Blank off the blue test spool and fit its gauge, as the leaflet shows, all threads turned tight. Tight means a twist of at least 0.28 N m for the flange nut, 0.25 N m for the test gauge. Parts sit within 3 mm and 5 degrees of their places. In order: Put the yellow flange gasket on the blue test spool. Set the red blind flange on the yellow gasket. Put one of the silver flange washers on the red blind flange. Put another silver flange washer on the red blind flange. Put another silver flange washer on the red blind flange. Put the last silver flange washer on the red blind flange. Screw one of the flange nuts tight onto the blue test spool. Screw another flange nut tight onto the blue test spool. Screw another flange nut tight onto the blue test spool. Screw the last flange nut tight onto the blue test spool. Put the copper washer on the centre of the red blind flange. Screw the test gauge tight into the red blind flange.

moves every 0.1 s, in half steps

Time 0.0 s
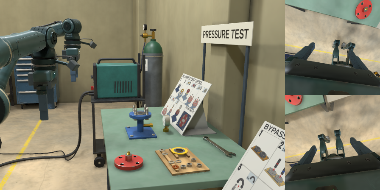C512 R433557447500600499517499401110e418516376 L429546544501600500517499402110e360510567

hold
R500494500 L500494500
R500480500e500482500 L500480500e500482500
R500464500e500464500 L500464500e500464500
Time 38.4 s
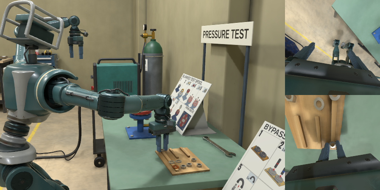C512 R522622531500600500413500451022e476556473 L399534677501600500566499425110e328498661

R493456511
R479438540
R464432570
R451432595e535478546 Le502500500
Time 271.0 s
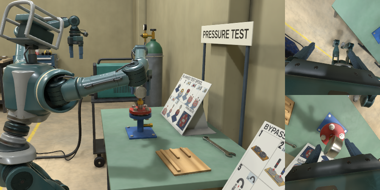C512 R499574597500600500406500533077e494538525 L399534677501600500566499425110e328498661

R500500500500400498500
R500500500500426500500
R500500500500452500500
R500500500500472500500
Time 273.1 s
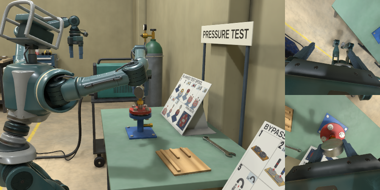C512 R499574597501600499423501564062e494537525 L399534677501600500566499425110e328498661

R500500500502606502500
R500500500502610502500
R500500500502608502500
R500500500502608502500
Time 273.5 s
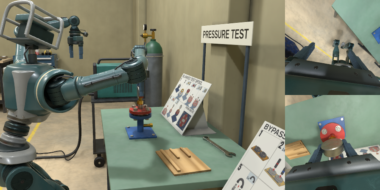C512 R499574597501600499490501599062e494535524 L399534677501600500566499425110e328498661

R500500500502608502500
R500500500502608502500e497488494
R500500500504608502500
R500500500504608502500
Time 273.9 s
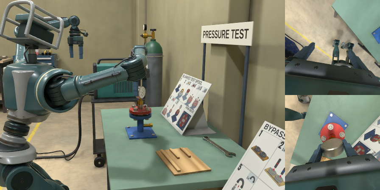C512 R499574597500600499563501578062e493532524 L399534678501600500566499425110e328498661

R500500500504608502500
R500500500502586500500
R500500500502542500500
hold
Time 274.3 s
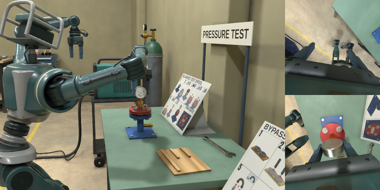C512 R499574597500600499595501530062e493531524 L399534677501600500566499425110e328498661

hold
R500500500502500500515
hold
hold
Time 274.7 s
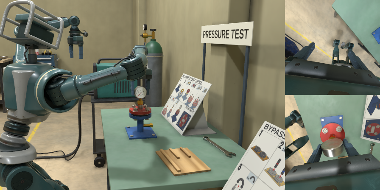C512 R499574597499600499595501530072e493531524 L399534677501600500566499425110e328498661

hold
R500500502500492500500
R500500500500454498500
R500500500500412498500
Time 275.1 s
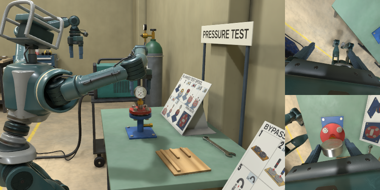C512 R499574597500600500590500543077e493532524 L399534677501600500566499425110e328498661

R500500500500392500500e502506500
R502500500500386500500
R500500500500386498500
R500500500500386498500
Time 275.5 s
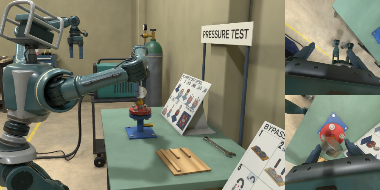C512 R499574597500600500532500595077e493534524 L399534677501600500566499425110e328498661

R500500500500386500500
R500500500500386500500
R500502500500384498500e500504498
R500500500500386498500
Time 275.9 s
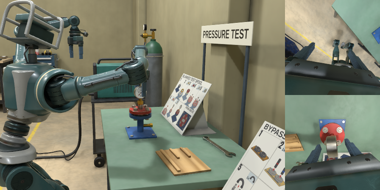C512 R499575597500600500451500587077e494536524 L399534677501600500566499425110e328498661

R500498500500386498500
R500500500500388500500
R500502500500386500500
R500500500500390500500
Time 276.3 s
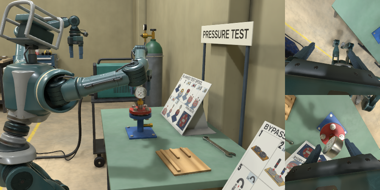C512 R499575597500600500403500523077e494538525 L399534677501600500566499425110e328498661

R500498500500410498500
R500500500500438498500
R500500500500464500500
R500500500500480500500
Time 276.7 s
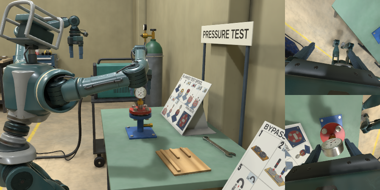C512 R499574597500600500403500474077e495539525 L399534677501600500566499425110e328498661

R500500500500490500500
hold
hold
R500500500500502500476
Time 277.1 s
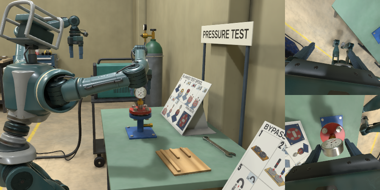C512 R499574597500600500405500469077e495540525 L399534677501600500566499425110e328498661

hold
hold
hold
hold
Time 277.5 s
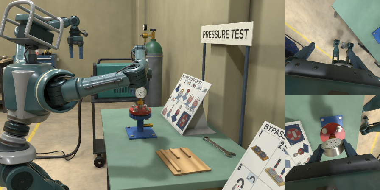C512 R499574597500600500405500470062e495539525 L399534677501600500566499425110e328498661

hold
R500500500500506500500
R500500500500540500500e498490498
R500500500500578502500
R500500500500596502500
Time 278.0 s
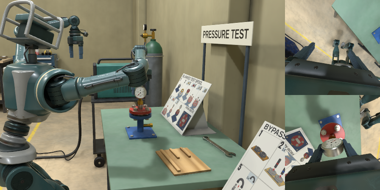C512 R499574597501600500400501498062e494538525 L399533677501600500566499425110e328498661

R500500500500600502500
R500500500500600502500
R500500500502600502500
R500500500502598502500e496488496
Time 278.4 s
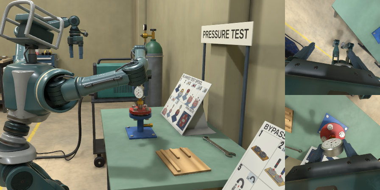C512 R499574597501600499424501565062e494537525 L399534677501600500566499425110e328498661

R500500500502594502500
R500500500502578502500
R500500500502558502500
R500500500502538502500
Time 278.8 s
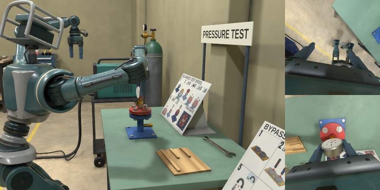C512 R499574597501600499471501596062e494535525 L399534677501600500566499425110e328498661

R500500500502524502500
R500500502502514502500
hold
hold
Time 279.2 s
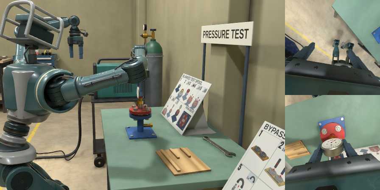C512 R499574597501600499480502598062e494535525 L399533677501600500566499425110e328498661

hold
R500500500502504502518
hold
hold
hold
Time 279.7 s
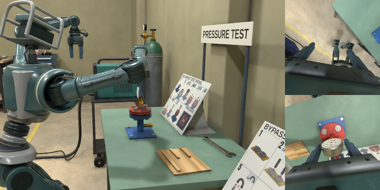C512 R499574597500600499482501598080e494535524 L399534677501600500566499425110e328498661

hold
hold
R500490500
R500468500
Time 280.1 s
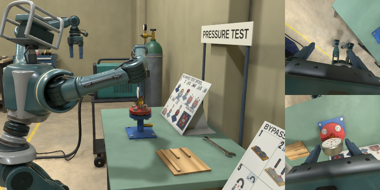C512 R499573597500600499482501598080e494535524 L399534677501600500566499425110e328498661

R498440500
R494416497e483452506
R480418486e477438491
R457442469e478446467
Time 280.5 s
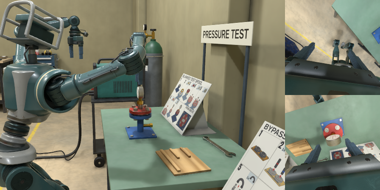C512 R496557595500600500482500598080e490526525 L399534678501600500566499425110e328498661

R433472448e486470448
R409492431e491490435
R394508424e492502429
R390522421
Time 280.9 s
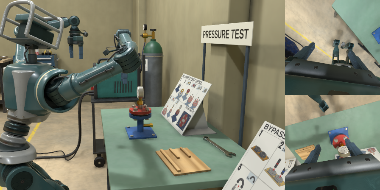C512 R476556581501600500482500598080e488522512 L399534677501600500566499425110e328498661

R396536424
R405542429
R428544445
R457544469
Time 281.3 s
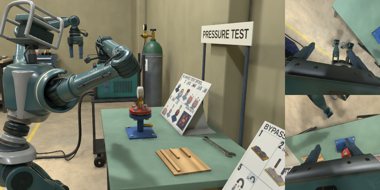C512 R459565568501600500482500598080e486525501 L399533677501600500566499425110e328498661

R481536488
hold
hold
R500500500
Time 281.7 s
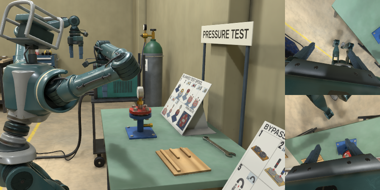C512 R458568568500600500482500598080e487527500 L399534677501600500566499425110e328498661

hold
hold
hold
hold
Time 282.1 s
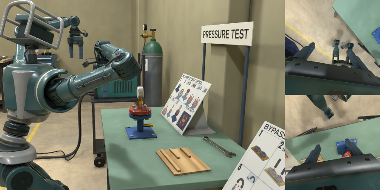C512 R458568568500600500482500598080e487527500 L399534677501600500566499425110e328498661

hold
hold
hold
hold
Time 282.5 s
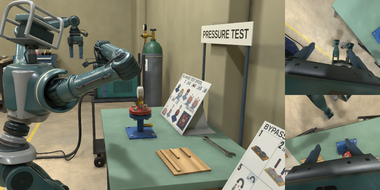C512 R458568568500600500482500598080e487527500 L399534677501600500566499425110e328498661

done
